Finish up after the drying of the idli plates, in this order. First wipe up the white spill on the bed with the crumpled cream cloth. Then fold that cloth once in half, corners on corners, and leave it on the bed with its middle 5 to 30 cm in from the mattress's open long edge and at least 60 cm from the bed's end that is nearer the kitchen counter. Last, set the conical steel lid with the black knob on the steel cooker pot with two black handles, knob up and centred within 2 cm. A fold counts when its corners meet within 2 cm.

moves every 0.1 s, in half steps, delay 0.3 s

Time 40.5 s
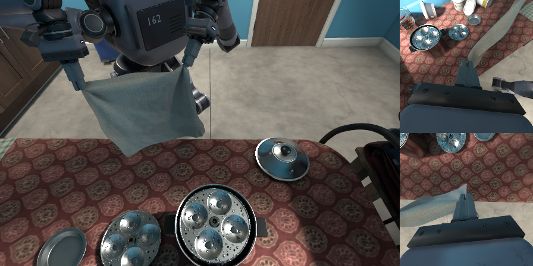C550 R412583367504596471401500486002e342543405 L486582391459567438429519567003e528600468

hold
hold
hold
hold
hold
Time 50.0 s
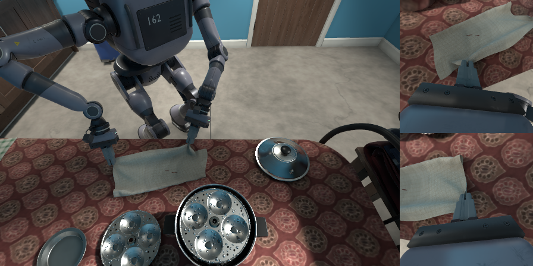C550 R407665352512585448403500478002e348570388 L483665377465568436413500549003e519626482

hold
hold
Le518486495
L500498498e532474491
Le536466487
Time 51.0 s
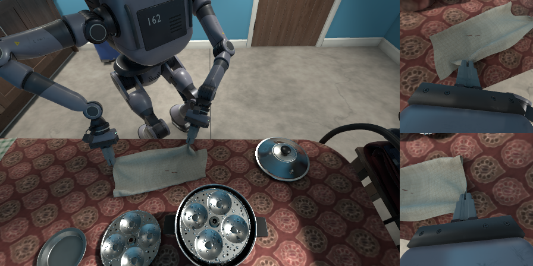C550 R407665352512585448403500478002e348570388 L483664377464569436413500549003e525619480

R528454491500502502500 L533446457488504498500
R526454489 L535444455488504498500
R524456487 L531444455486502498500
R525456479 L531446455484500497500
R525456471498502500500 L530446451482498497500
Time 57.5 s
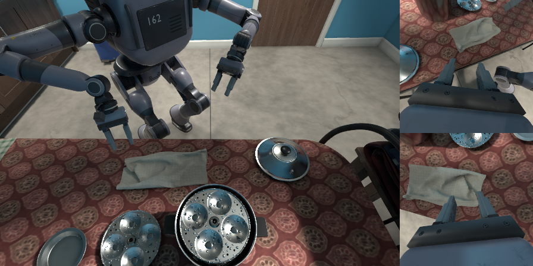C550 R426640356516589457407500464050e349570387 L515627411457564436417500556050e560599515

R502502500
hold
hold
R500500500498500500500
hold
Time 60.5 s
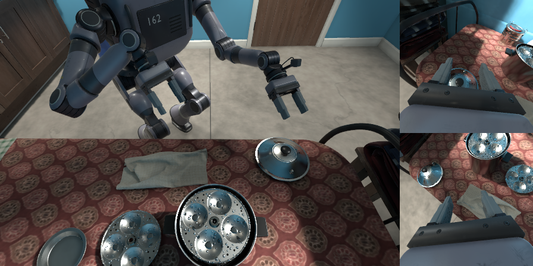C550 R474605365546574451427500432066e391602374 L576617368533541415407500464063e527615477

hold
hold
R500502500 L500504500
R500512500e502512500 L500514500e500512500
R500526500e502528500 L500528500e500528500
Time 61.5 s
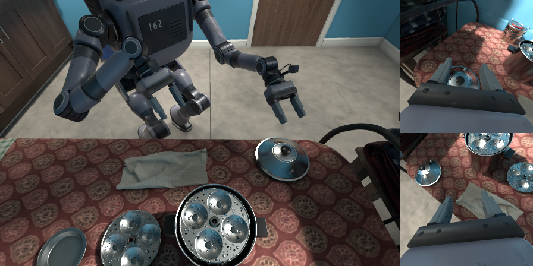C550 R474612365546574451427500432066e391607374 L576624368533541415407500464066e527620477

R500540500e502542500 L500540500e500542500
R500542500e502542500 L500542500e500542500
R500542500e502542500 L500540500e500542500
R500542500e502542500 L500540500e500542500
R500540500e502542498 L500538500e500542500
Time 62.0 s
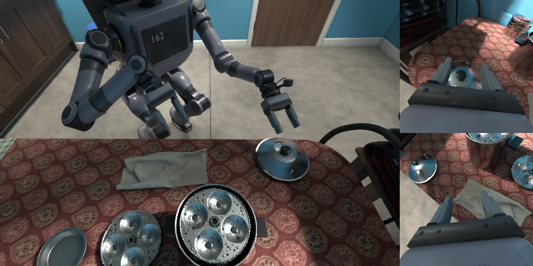C550 R474623365546574451427500432066e390620374 L576636368533541415407500464066e526633477

R500532500e506538496 L500534500e502540500
R500520500e506528496 L500520500e502530498
hold
hold
hold
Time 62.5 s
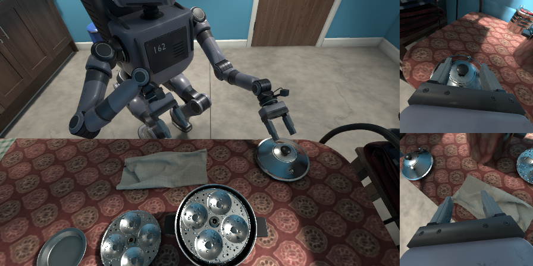C550 R474635365546574451427500432066e391631374 L576647368533541415407500464066e527644477

hold
hold
L511522480498500500500e491484482
L519542461e485462463
L515550456e489454460
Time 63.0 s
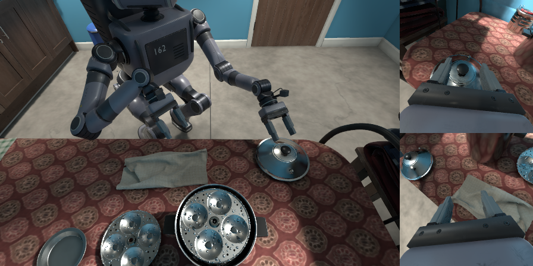C550 R474635365546574451427500432066e391632374 L576647368533541415407500464066e527645477

L511542468500500500497
L509538478
L507530484
L502520490
hold
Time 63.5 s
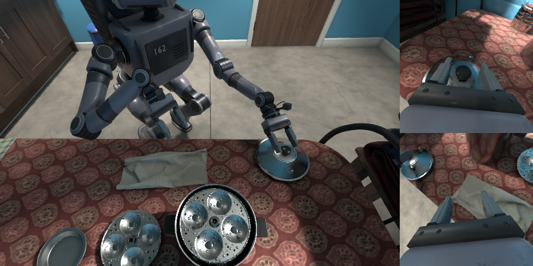C550 R474635365546574451427500432066e391632374 L580656361533541415407500464066e525637470

hold
L500500502500500500460
L500500502500500500460
L500502500500500500461
hold
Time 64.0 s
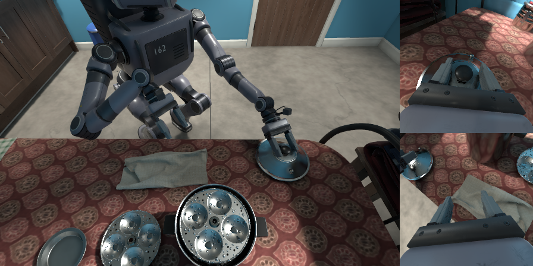C550 R474635365546574451427500432066e391632374 L581660358533540415407500464049e526631467

hold
hold
hold
hold
hold
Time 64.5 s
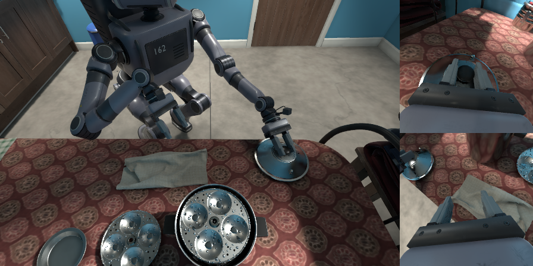C550 R474635365546574451427500432066e391632374 L581660358533540415407500464038e526632468

hold
hold
hold
L484482499500504500500
L464466499500510500500
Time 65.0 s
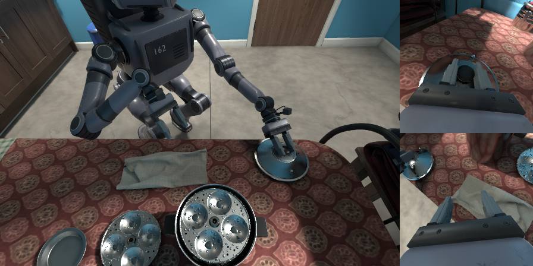C550 R474635365546574451427500432066e391632374 L581660358533540415407500464038e526631468

L444460498498516500500
L432476500500520500500
L422492499500522500500
L416500497498524500500
L414506497498526500500
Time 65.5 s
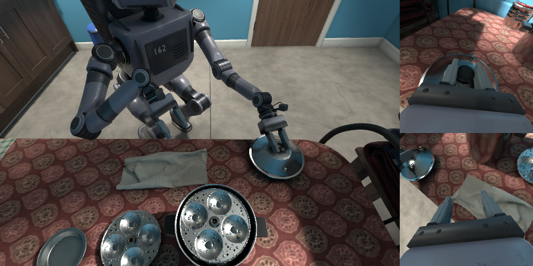C550 R474635365546574451427500432066e391632374 L572655359526541412404500472038e524638469

L420506499498524500500
L442510500500516500500
L466516501500508500500e494512508
L482522499e498510508
L492524502
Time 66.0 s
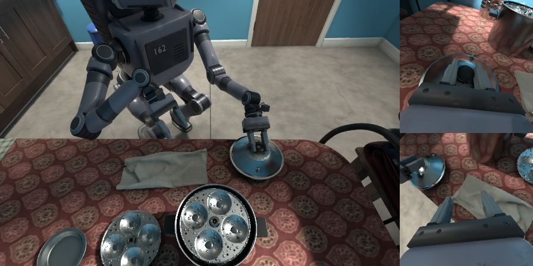C550 R474635365546574451427500432066e391632374 L551656358507540409400500492038e517647472

L496514500
L498502500
hold
hold
L500504500500500500518
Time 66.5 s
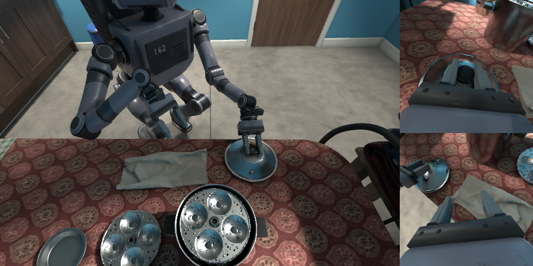C550 R474635365546574451427500432066e391632374 L548660358505540409400500494039e515649474

hold
hold
hold
L500500500
hold
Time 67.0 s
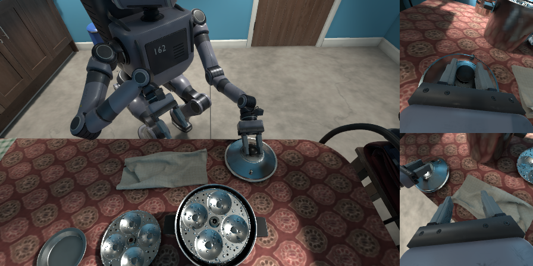C550 R474635365546574451427500432066e391632374 L547660358505540409400500494056e515649474

L500500500500500500509
hold
hold
hold
hold
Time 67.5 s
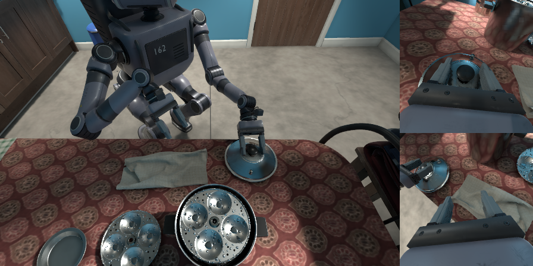C550 R474635365546574451427500432066e391632374 L547661358505540409400500494066e515649474

Le514498506
Le524496509
hold
L500496502
L500490508
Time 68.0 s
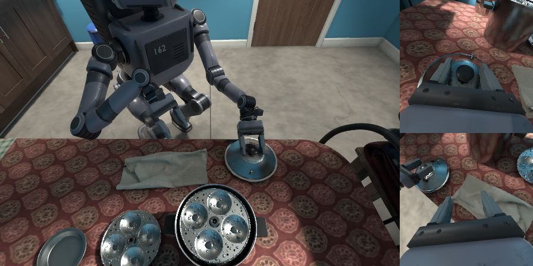C550 R474635365546574451427500432066e391632374 L547661358505540409400500494066e516649474

L501476524
R510502500498500500500 L501462540
R546506499496498498500 L500456556502500500500
R584512501494494494500 L504458568504498500500
R604516501492492492500 L507460582508496502500e518530547
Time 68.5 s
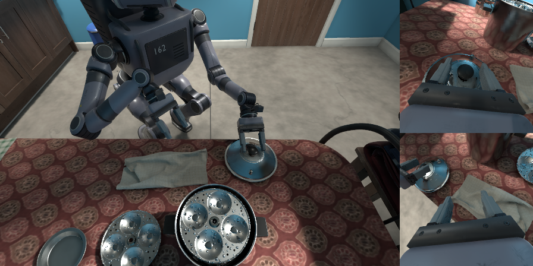C550 R475635365546574451427500432066e391632374 L547657362505540409400500494066e518651477

R610518502490492490500 L509462592510496502500e526528553
R614518502490494490500 L511466600510496502500e524524551
R614518500490494490500 L511466600510498502500e520520549
R614516500492492490500 L511466600510498500500e515516540
R612518502492492490500e568492516 L509464600510496500500e505514528
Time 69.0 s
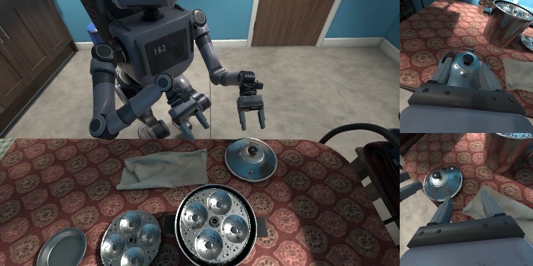C550 R498639365552569449430500428066e407636375 L548646383507545411400500492066e521659488

R612518504490492490500e566476512 L509466602510496502500e501510522
R612518504490492490500e566462510 L511466602510496502500e501506516
R614518502492492490500e568456512 L511466602510498502500e502502508
R602516501492492490500e563460518 L509468592510498500500e508498506
R562510500e540476513 L504482556
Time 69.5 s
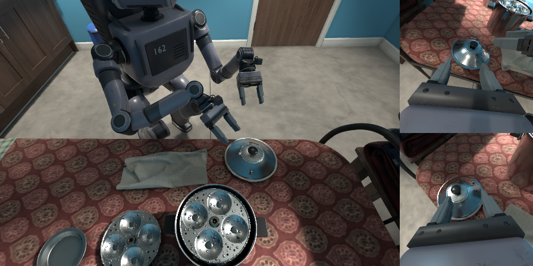C550 R527644364560560447435499424066e426635379 L551637409510552415401500488066e523663497

R522502501
L500500500502500502500
hold
hold
hold
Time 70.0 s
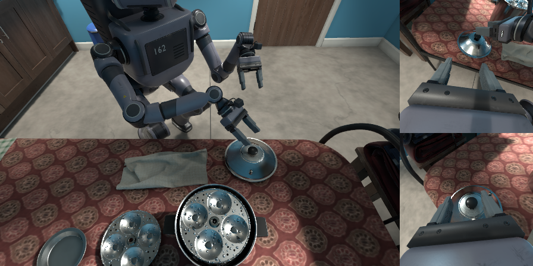C550 R544646364565555447438499422066e438627383 L552632425511557418401500487066e524664500

R502506496 L500500500
R511526482
R519550469e510496504
R519554471e510494504
R515542480500500500491
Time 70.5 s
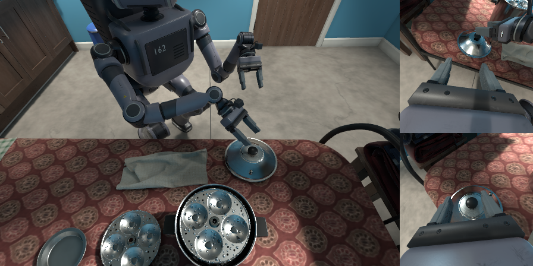C550 R545647364565554448438499422066e438627383 L552632424511557418401500487066e525663499

R510538490
R508534494
R504520496
hold
R500502500
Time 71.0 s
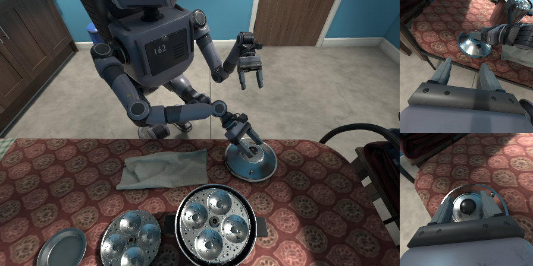C550 R548659358565555448438499422057e441628385 L552632425511557419401500487066e525663499

R500500500500500500460
R500500500500500500460
R500500500500500500490
R500500500500500500490
R500500500500500500490
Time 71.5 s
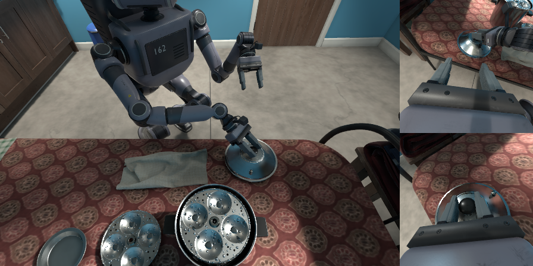C550 R549661358565555447438499422038e441629386 L552632425511557418401500487066e525663499

hold
hold
hold
hold
hold
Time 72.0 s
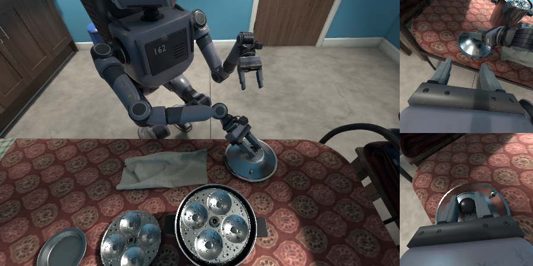C550 R549661358565555447438499422038e441629386 L552632425511557418401500487066e525663499

hold
hold
R498468498
R498436496
R494408486
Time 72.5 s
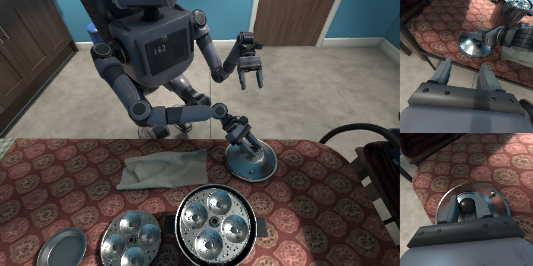C550 R549661358565555447438499422038e441629386 L552632425511557418401500487066e525663499

R489406478
R481400465 L500500500
R479398461
R477398457
R477400455
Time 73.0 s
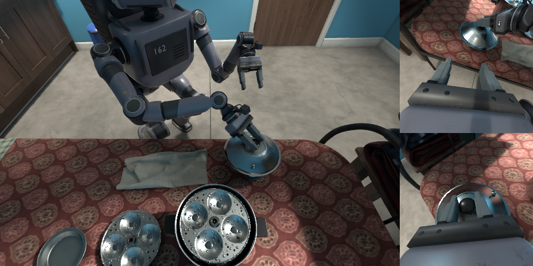C550 R547643354565555448438499422038e440622382 L552632424511557418401500487066e525663499

R472414447498502500500
R466430439498504500500
R460452427498510500500
R455470416498514498500
R447490408500518500500
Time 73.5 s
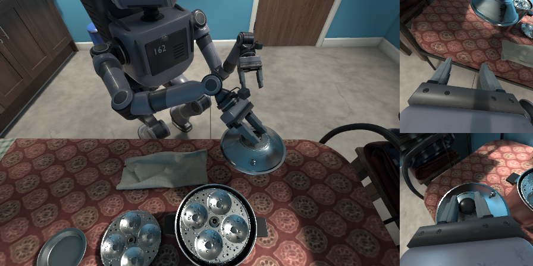C550 R540618343565555447438499422038e436609377 L552632424511557418401500487066e525663499

R443498400500518500500
R443500398500518500500
R443502398500518500500
R441502400498518500500
R443504402498516500500
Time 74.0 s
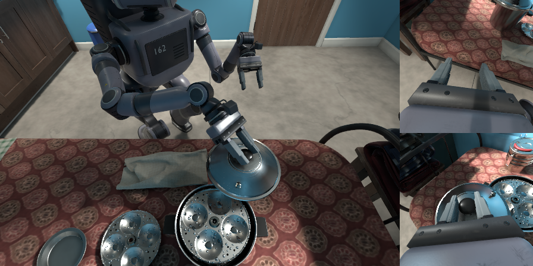C550 R526613319558555439428499431038e430605374 L552632424511557418401500487066e525663499

R447504406500514500500
R453506416500512500500
R462508433498508500500
R472512449
R485508473
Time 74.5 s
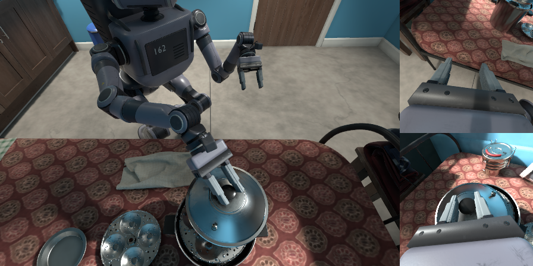C550 R513614296549555432419499441038e429603373 L552632424511557419401500487066e525663499

R494500492
hold
hold
hold
hold
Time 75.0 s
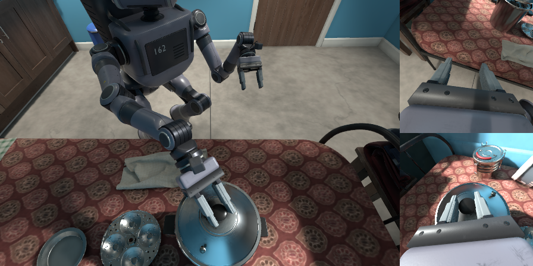C550 R506617285547554430417499444038e431602374 L552632424511557419401500487066e525663499

hold
R502498502
hold
hold
hold
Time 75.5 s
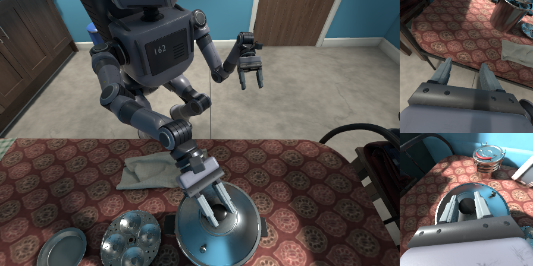C550 R506617285547554430417499444038e431601374 L552632424511557419401500487066e525663499

R496508502
R494518506
R494524504
R498522502
R500522502
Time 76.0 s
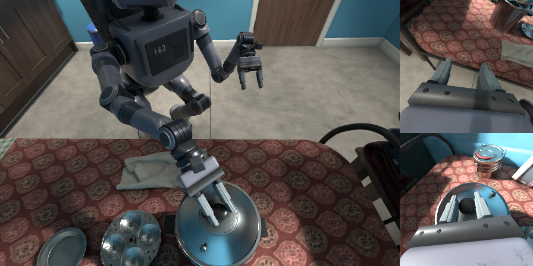C550 R506618286547554430417499444038e431602374 L552632424511557418401500487066e525663499

R500522502
R500522502
hold
hold
R502508502
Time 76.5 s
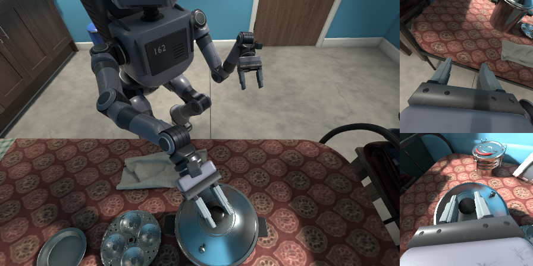C550 R505622286547553430417500444039e427606372 L552632425511557418401500487066e525663499

R500504500
R496504500
R494504500
R494508498
R498508498
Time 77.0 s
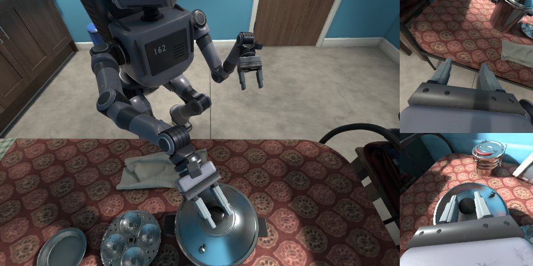C550 R505622286547554430417500444038e427606372 L552632425511557418401500487066e525663499

R500508500502500498500
hold
hold
R498508500502500498530
hold
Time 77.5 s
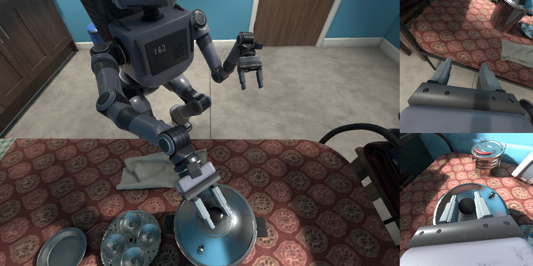C550 R504623285546554430417498444038e427606372 L552632425511557418401500487066e525663499

hold
R498506498
hold
hold
hold
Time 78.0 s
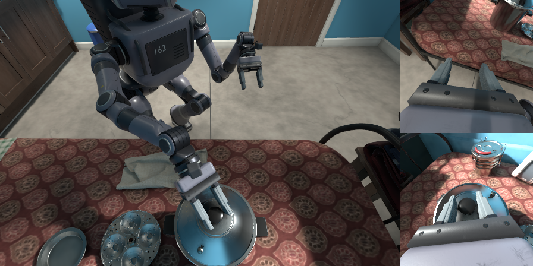C550 R504623286546554429417498444046e427607372 L552632425511557418401500487066e525663499

hold
R498494504
R496486508
R490472514
R483458523
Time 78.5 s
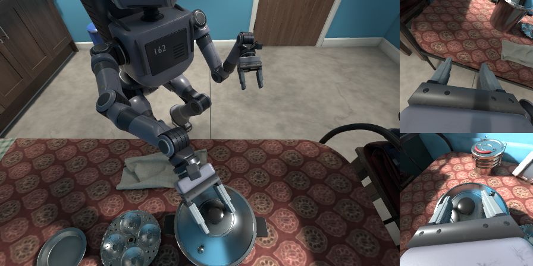C550 R504624285547554430417499444068e427607372 L552632424511557418401500487066e525663499

R473448539
R460446555
R452446568502500500500
R447448576
R445448578
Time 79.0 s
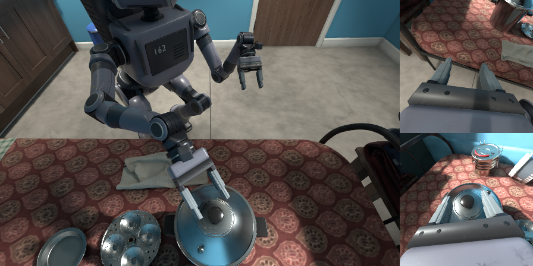C550 R499614292547554430417499444068e419606370 L552632424511557418401500487066e525663499

R443448578
R456460563
R477480531
R496496508
hold
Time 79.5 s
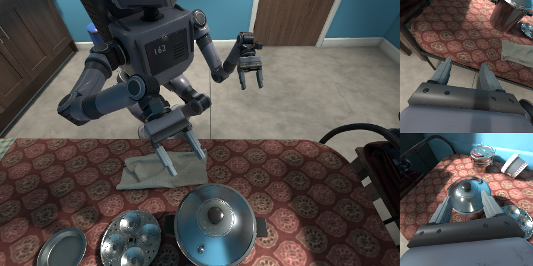C550 R486600312547554430417499444068e400604367 L552632424511557418401500487066e525663499

hold
hold
hold
R500500500
hold
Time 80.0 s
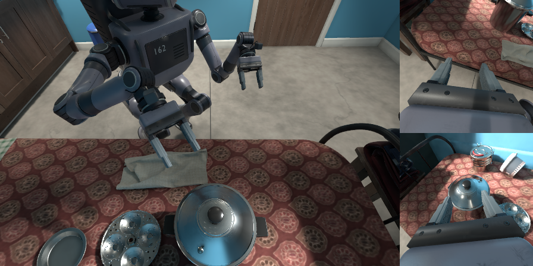C550 R484599314547554430417499444068e397603367 L552632424511557418401500487066e525663499

hold
hold
hold
hold
hold
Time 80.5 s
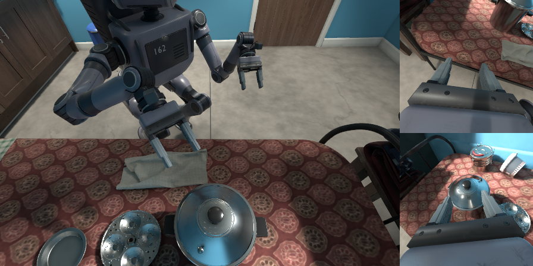C550 R484599314547554430417499444068e397603367 L552632424511557418401500487066e525663499

hold
hold
